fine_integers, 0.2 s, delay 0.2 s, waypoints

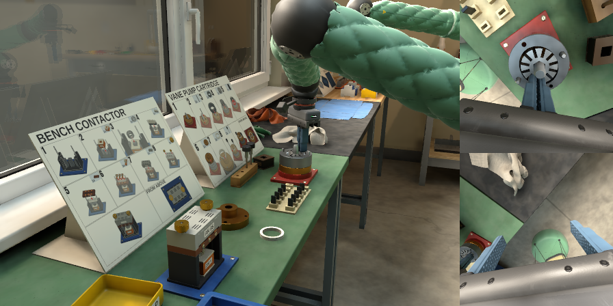R 756 -249 280, 0 1 -100, -32 -95 -1, 110. L 727 124 92, 0 0 -100, 89 -46 0, 3. Camera 51 1209 474, 63 -71 -30, -75 -66 -1
75611,-24855,28039,-30932,5152,56,11000,72660,12389,9227,-26791,-16372,-26,276

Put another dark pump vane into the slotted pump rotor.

75665,-24861,27988,-31001,4987,45,11000,72647,12380,8899,-26786,-16382,-32,0
